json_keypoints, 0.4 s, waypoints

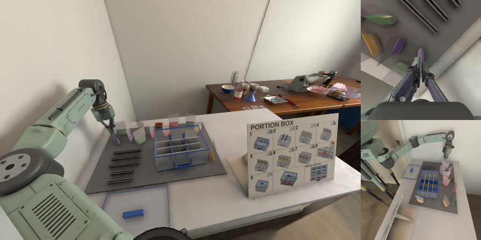R 831 157 100, 0 0 -100, -45 89 0, 2. Base. Camera 238 -30 542, 75 -27 -60, -34 -94 0
{"arm": {"points": [831.5, 157.2, 219.7, 836.3, 147.7, 99.6, 826.4, 167.2, 99.7]}, "base": [0.0, 0.0, 0.000]}

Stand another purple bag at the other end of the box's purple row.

{"arm": {"points": [831.5, 157.2, 236.8, 836.4, 147.7, 116.7, 826.2, 167.1, 116.8]}, "base": [0.0, -0.1, 0.000]}
